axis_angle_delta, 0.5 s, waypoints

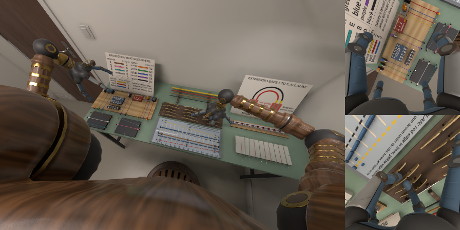R 570 -164 851, 0 0 -100, 100 2 0, 11, tips 0 -15 179, 146 0 158, 0 15 179, -146 0 158. L 520 633 1063, 21 -27 -94, -37 -91 18, 195, tips 0 110 179, 110 0 179, 0 -110 179, -110 0 179. Base. Camera 100 19 1635, 48 13 -87, 25 -97 0

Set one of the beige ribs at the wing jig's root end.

right position: 0.0 0.0 0.0; gripper: 0.1; thumb: 0.0 0.5 0.0; index: 0.0 0.0 0.0; middle: 0.0 -0.5 0.0; ring: 0.0 0.0 0.0
left position: 0.0 0.0 0.0
base: 0.0 0.0 0.0
